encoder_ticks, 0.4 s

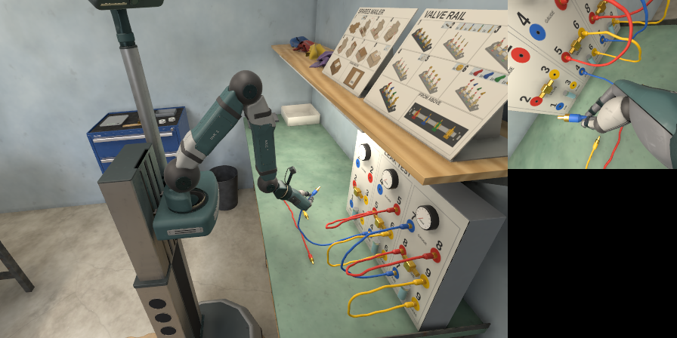R joints -12 37 140 -46 108, 523 127 207, 59 71 -39, 44 -68 -59, 0, tips 15 36 125, 16 53 126, 6 45 63. Torso joints 780. Base. Camera 264 -769 909, 3 86 -52, 100 -7 -6
1910,2465,3646,1529,3280,0,15,36,125,16,53,126,6,45,63,780,0,0,2048

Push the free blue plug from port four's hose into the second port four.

1988,2340,3533,1862,3451,0,20,77,104,25,13,101,7,45,63,780,0,0,2048
